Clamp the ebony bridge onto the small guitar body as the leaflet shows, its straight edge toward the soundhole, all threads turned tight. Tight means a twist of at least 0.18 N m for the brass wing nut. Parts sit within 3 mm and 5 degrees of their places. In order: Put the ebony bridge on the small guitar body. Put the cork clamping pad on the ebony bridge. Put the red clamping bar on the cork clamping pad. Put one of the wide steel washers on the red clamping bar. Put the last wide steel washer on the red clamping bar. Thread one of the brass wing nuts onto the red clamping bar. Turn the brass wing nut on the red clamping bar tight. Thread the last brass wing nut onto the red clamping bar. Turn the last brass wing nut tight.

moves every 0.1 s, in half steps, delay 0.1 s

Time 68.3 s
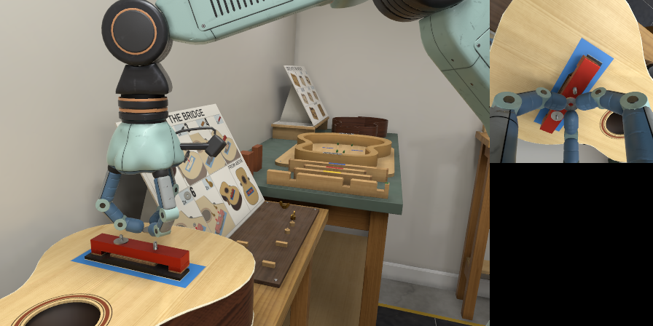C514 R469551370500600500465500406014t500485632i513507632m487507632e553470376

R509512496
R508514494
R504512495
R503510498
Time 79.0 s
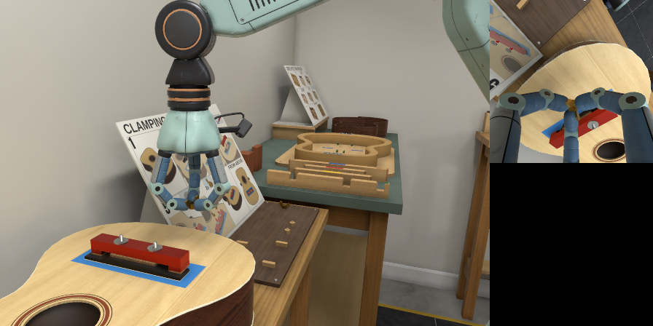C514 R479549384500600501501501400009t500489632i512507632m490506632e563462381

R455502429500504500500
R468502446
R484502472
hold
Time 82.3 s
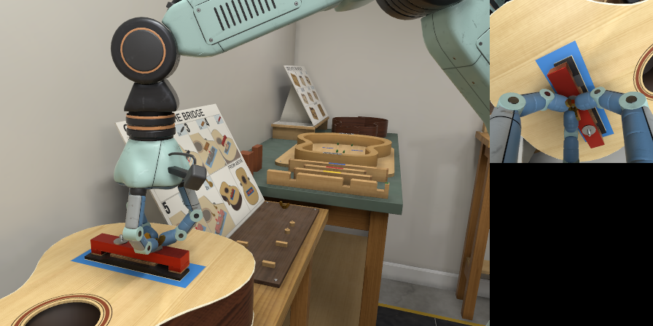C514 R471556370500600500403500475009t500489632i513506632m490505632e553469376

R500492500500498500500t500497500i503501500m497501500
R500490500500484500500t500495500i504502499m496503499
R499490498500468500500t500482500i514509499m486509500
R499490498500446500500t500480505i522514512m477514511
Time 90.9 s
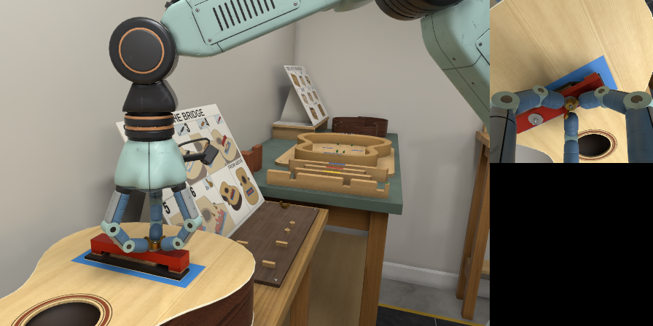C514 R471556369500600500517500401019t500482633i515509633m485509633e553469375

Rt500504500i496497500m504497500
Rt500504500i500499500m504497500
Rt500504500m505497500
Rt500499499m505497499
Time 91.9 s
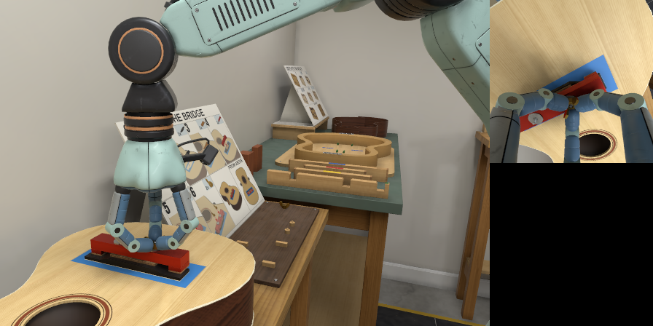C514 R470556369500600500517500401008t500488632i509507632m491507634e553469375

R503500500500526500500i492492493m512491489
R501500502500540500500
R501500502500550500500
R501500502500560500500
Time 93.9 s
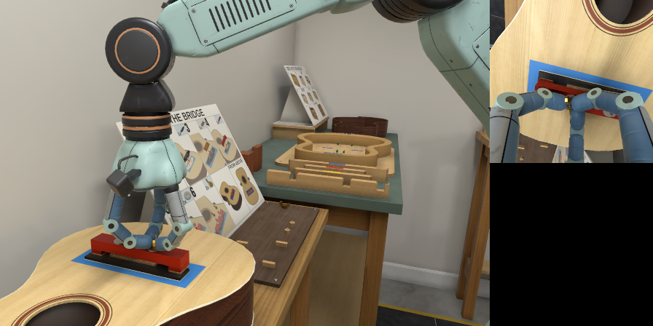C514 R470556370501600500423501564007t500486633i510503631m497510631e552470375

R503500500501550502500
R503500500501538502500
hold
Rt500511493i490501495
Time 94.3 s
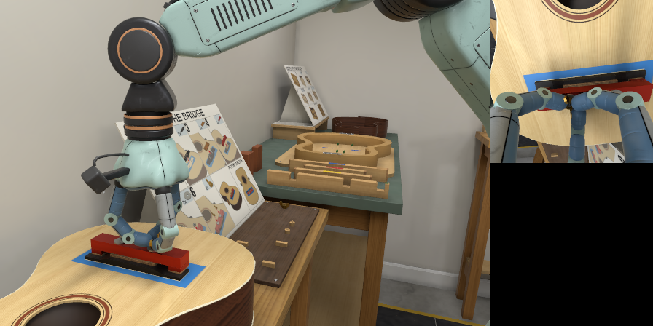C514 R470556370500600500449500586008t500486633i510503631m498511631e553469376

hold
hold
R502500499501480502500t500506497i495500498m500490497
R502500499501456502500t500499500i499500500m501500500
R502496499501438502500t500497500i502501500m498501500
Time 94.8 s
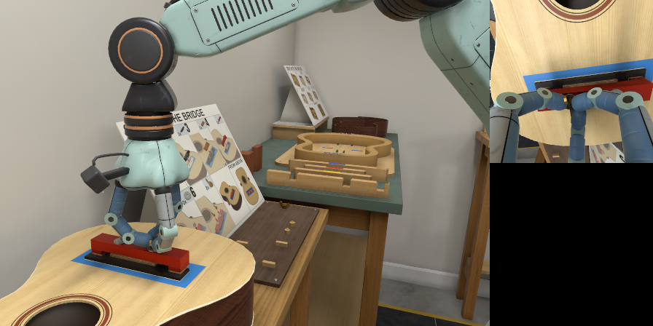C514 R470556370500600500441500581008t500486633i510504631m498511632e553469376

R502494499500426500500t500495500i504502500m497502499
R499490498500432500500t500490500i510505500m486505500
R497486500500448500500i510507501m484503501
R500484500500470500500i507506501m486501502
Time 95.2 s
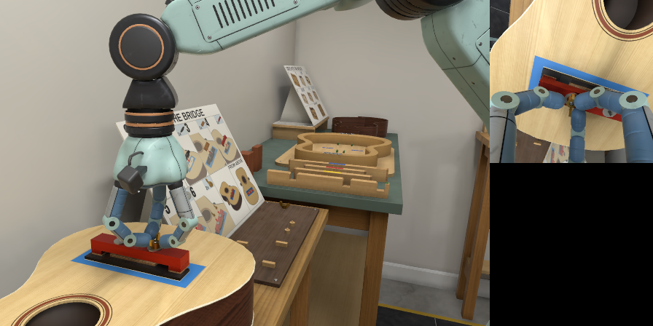C514 R470555369500600500412500547017t500481633i514506631m494513631e553469376

R500484500500484500500m492499501
R500490500
R500496500m498499500
hold
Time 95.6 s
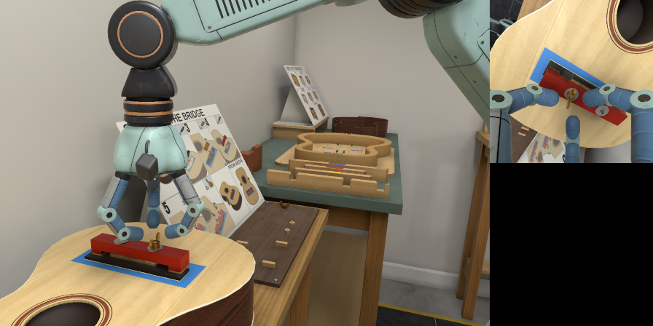C514 R470552370500600500406500533033t500475633i521512633m480513633e554468376

Rm499499500
R501498502t500502500i499500500m500499500
R507486517500498500500t500504498i496498498m503497498
R517474537500494500500t500501500i499500500m500499500
R531476566500494500500t500502499i497498499m503498499
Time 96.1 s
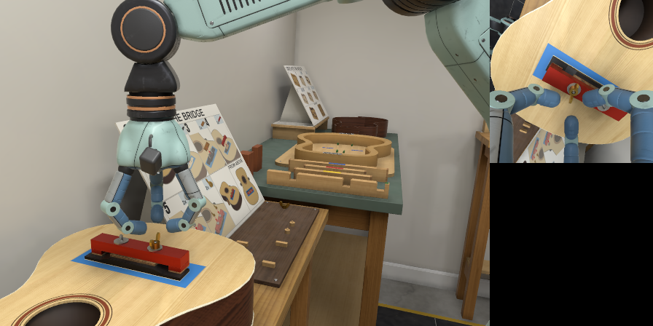C514 R471550372500600500405500532029t500478632i519511632m481511632e555468376

R542486588500494500500t500499501i501501501m499501501
R546496597500492500500
R548502599500492500500m499501501
R549504601502492499500
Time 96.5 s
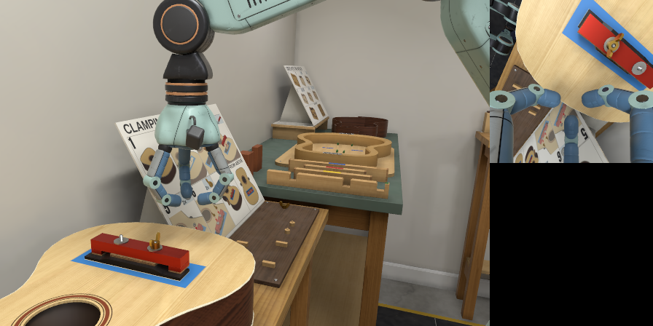C514 R481547391499600499404499527030t500477632i520511632m480511632e563462382

R549506601502494499500
R548506599502494499500
R548506599502492499500
R549504601502492499500
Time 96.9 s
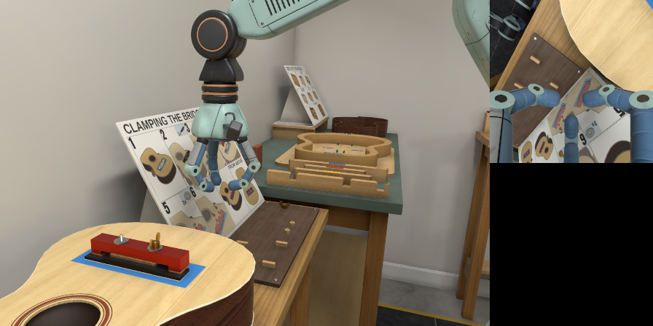C514 R491549412499600500402499521030t500477633i520512633m480512633e569459388

R549506598500494500500
R549508601500494500500
R548510599502494499500
R548512599502492499500
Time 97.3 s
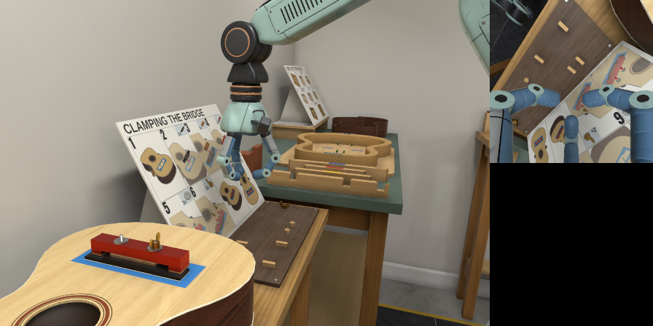C514 R502550434499600499401499516030t500477633i520512633m480512633e573458393

R546514597502492499500
R546518597502492499500
R546522597502492499500
R546528597503492500500
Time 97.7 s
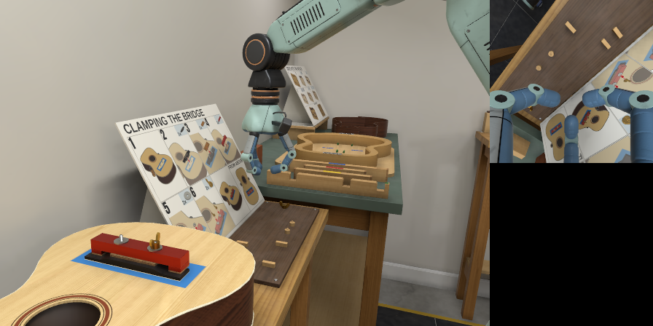C514 R513553455500600499401500510030t500477633i520512633m480512633e573460401

R546532593501492502500
R544540591500492500500
R541550587502492499500
R537566577502492499500
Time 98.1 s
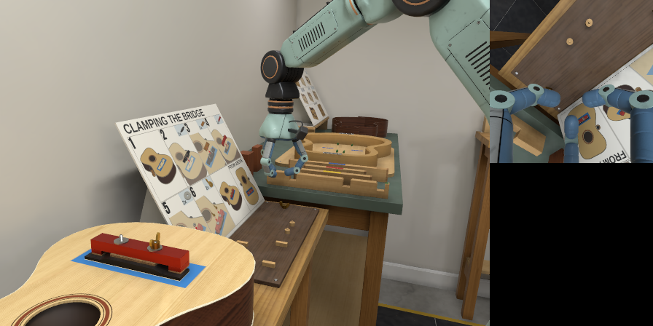C514 R523561475500600499400500504030t500477633i520512633m480512633e572465411

R530574562503492500500
R520570537503492500500
R509558516
R504534505502498499500
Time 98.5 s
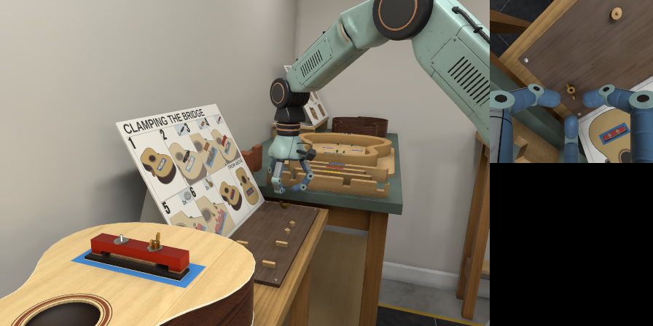C514 R528576486500600500400500498030t500477633i520512633m480512633e570473422

hold
hold
hold
hold
R497510500
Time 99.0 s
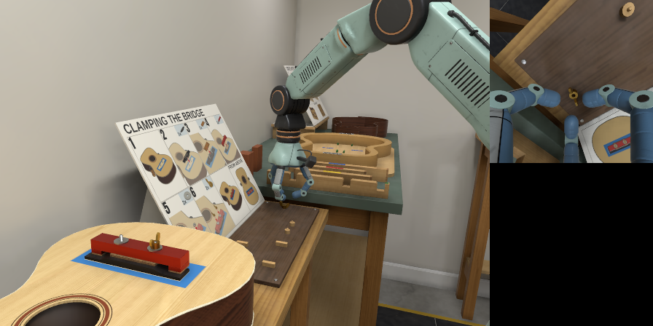C514 R529579487500600500400500497030t500477633i520512633m480512633e569475423

R497522500
R498524501
R500522500
R500520500
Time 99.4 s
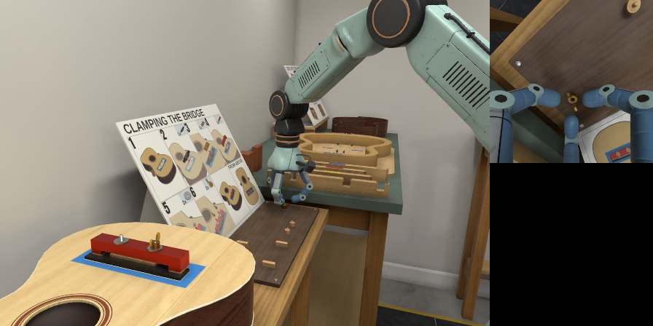C514 R528582487500600500400500498030t500477633i520512633m480512633e568476424

R500518500
R499512498
hold
hold
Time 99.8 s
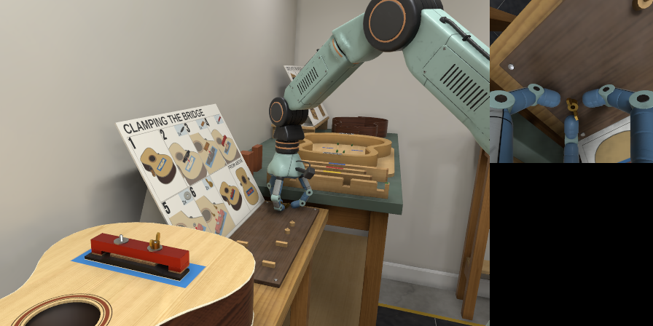C514 R528586487500600500400500498030t500477633i520512633m480512633e568478425

hold
Rt500506500i496497500m504497500
hold
Ri496497500m504497500
Rt500504500i496498500m505498500
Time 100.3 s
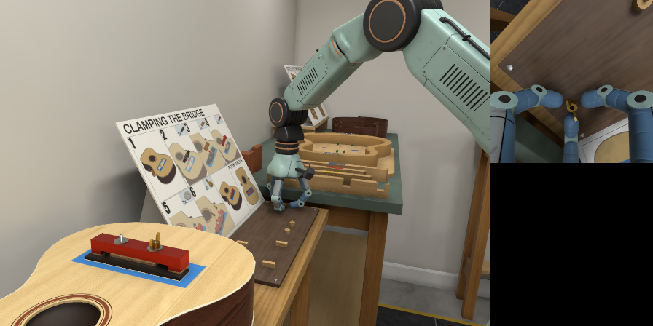C514 R528586487500600500400500498023t500481633i518510633m483510633e567478425

Rt500503500i496498500m505498500
Rt500504500i495498500m505498500
Rt500504500i495498500m504497500
Rt500504500i499500500m504497500
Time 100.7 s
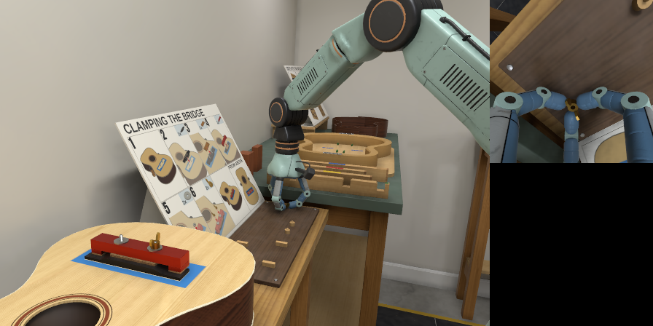C514 R528586487500600500400500498014t500485633i513508633m488507633e567478425

Rt500502500m500500499
Rt500501498i496498497m503499497
Rt500502497i493496495m505498496
Ri494496496
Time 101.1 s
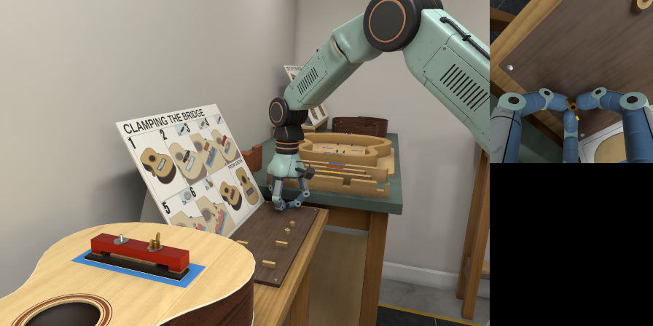C514 R528586487500600500400500498010t500488633i513508633m489506632e567478425

Rt500502499m505499498
hold
hold
R501492502
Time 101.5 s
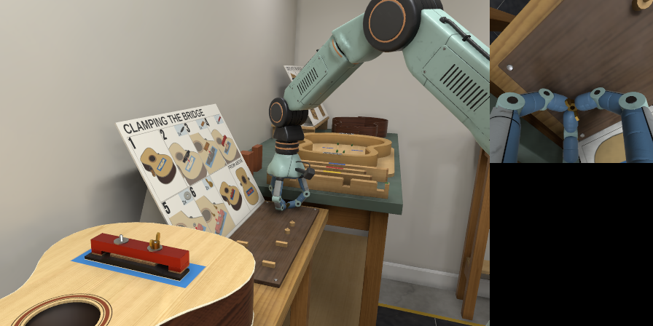C514 R528586487500600500400500498009t500488632i512506632m490505632e567478425

R501482502
R500476500500498500500
R499468498500494500500
R495444496500482500500
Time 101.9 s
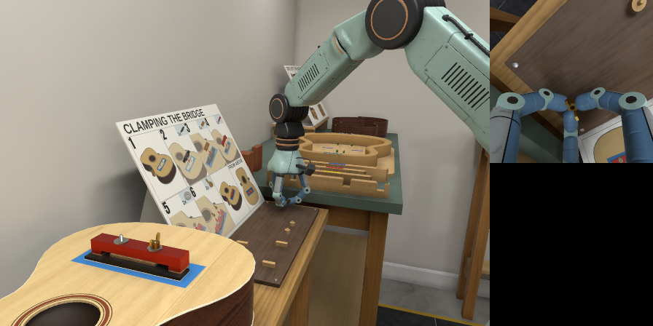C514 R528583487500600500400500497009t500488632i512506632m490505632e568476425

R491420487498468501500
R482408471498458501500
R474408457500452500500
R464418440500448500500
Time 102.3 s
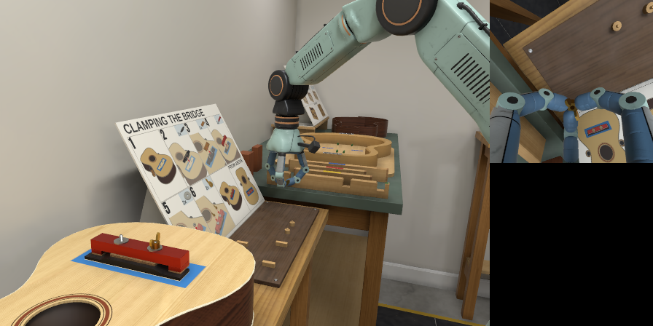C514 R526567484500600500403500476009t500488632i512506632m490505632e571470419

R454434427500448500500
R448450419499450498500
R445462411499450498500
R442474406498454501500
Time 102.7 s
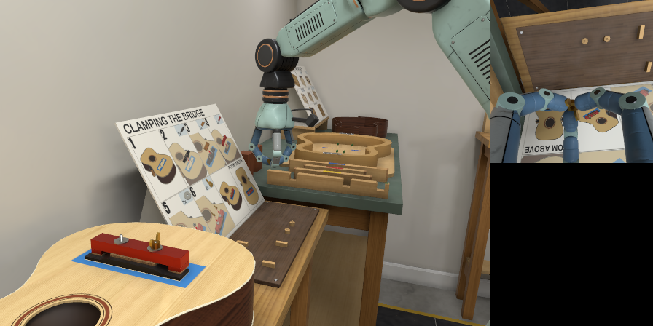C514 R517552469500600501419500441009t500488632i512506632m490505632e572464408

R443484405498458501500
R442492406498460501500
R440498405497460500500
R442500406499462498500
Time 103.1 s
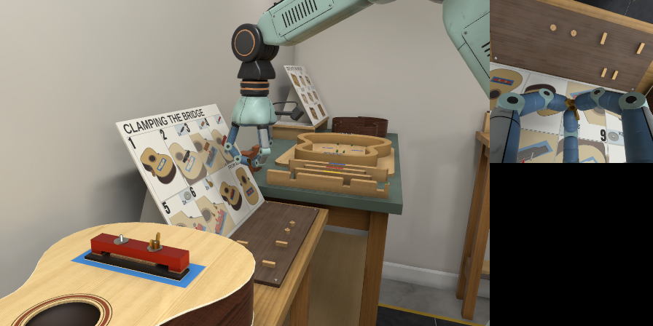C514 R504548448500600501443500418009t500488632i512506632m490505632e571461400

R442500404500462500500
R442500404498462501500
R442502406498462501500
R442502406498462501500m505501498
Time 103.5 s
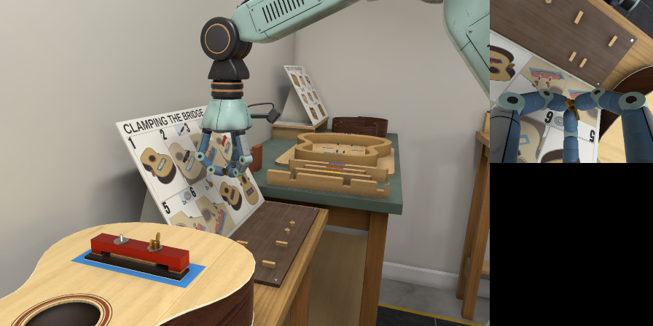C514 R490548425500600501472501404009t500488632i512506632m490505632e565463392

R439502403498462501500
R443502405498464501500
R442502404498462501500
R442502404498462501500
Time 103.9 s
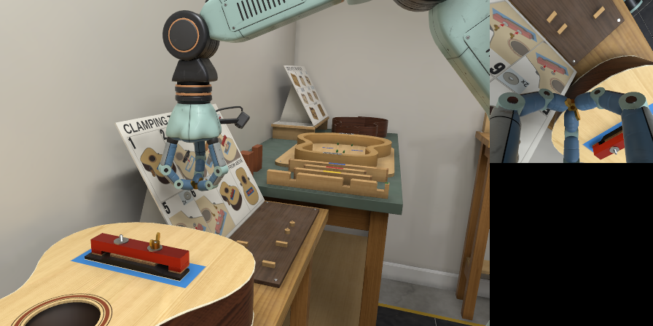C514 R478549407500600501497501400009t500488632i512507632m490506632e559465388

R442502406498464501500
R440502405498462501500
R443502408498464501500
R455502424498470501500
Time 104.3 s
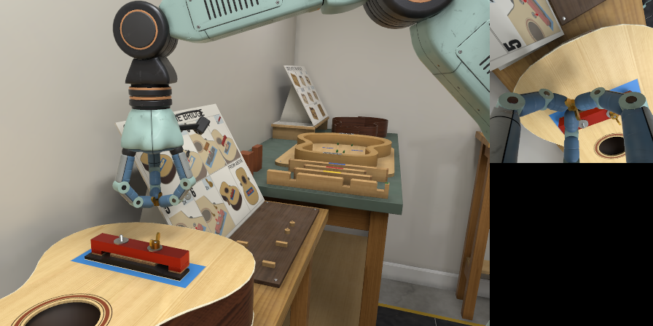C514 R465549387500600500526500403009t500488632i512507632m490506632e550473381

R467502445500478500500
R483500473
R494500492498496501500
R500500500
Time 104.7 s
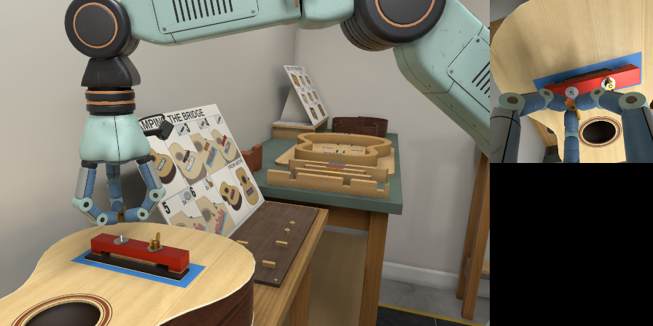C514 R457549374500600501541500409009t500488632i512507632m490506632e543479376

hold
R500502500
R500512500
R500520500
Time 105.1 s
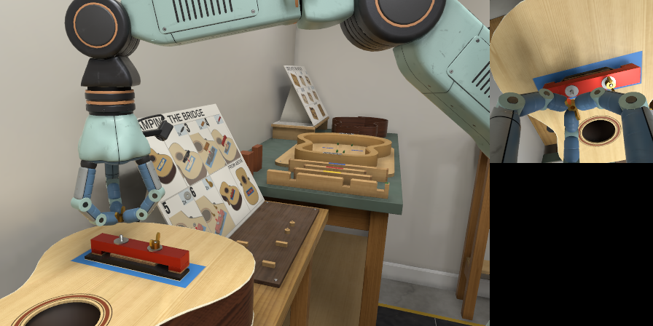C514 R457549374500600500542500409009t500488632i512507632m490506632e543479376

R498522501
R498518501i493498497m504499498
R500512500
R500508500
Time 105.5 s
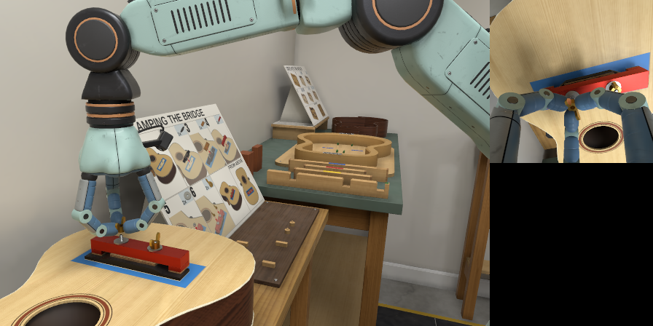C514 R457554374500600500542500409009t500488632i512507633m490506632e543480376

R500506500
R500508500
R500508500
R500506500
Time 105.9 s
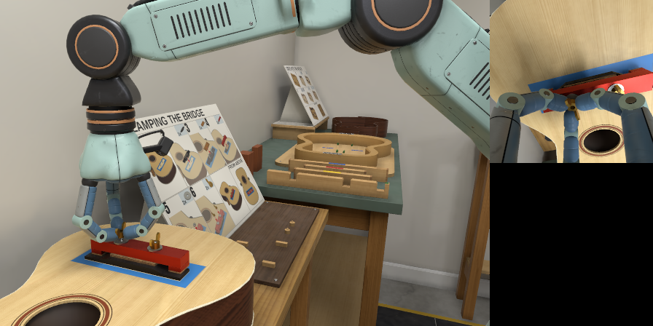C514 R457556374500600500542500409009t500488632i512507633m490505632e542480376

hold
hold
R500502500501526502500
R500502500501554502500
